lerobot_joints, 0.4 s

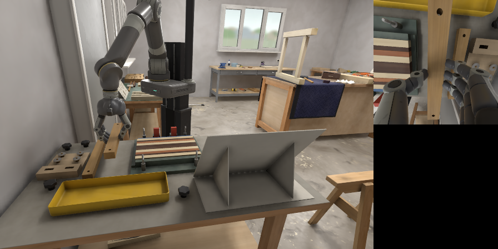R joints -46 39 -21 101 4 48 40, 552 276 977, 4 -2 -100, 82 -57 4, 34, tips 0 -29 175, 30 28 178, 0 28 178, -30 28 178. Torso joints 853. Base. Camera 908 1037 1353, -69 -62 -37, -68 73 3
{"j1.pos": -46.1, "j2.pos": 39.3, "j3.pos": -20.5, "j4.pos": 100.9, "j5.pos": 4.0, "j6.pos": 48.3, "j7.pos": 39.7, "grip.pos": 22, "thumb_x.pos": 0.0, "thumb_y.pos": -29.0, "thumb_z.pos": 175.4, "index_x.pos": 30.3, "index_y.pos": 28.2, "index_z.pos": 177.9, "middle_x.pos": 0.0, "middle_y.pos": 28.3, "middle_z.pos": 177.9, "ring_x.pos": -30.3, "ring_y.pos": 28.3, "ring_z.pos": 178.0, "t1.pos": 852.7, "forward.pos": 0.0, "left.pos": 0.0, "turn_left.pos": 0.0}

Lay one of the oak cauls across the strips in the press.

{"j1.pos": -57.8, "j2.pos": 34.7, "j3.pos": -21.6, "j4.pos": 107.2, "j5.pos": 2.9, "j6.pos": 47.4, "j7.pos": 50.9, "grip.pos": 13, "thumb_x.pos": 0.0, "thumb_y.pos": -3.1, "thumb_z.pos": 165.5, "index_x.pos": 30.3, "index_y.pos": 14.4, "index_z.pos": 173.9, "middle_x.pos": 0.0, "middle_y.pos": 14.5, "middle_z.pos": 173.7, "ring_x.pos": -30.3, "ring_y.pos": 13.4, "ring_z.pos": 173.8, "t1.pos": 852.7, "forward.pos": 0.0, "left.pos": 0.0, "turn_left.pos": 0.0}
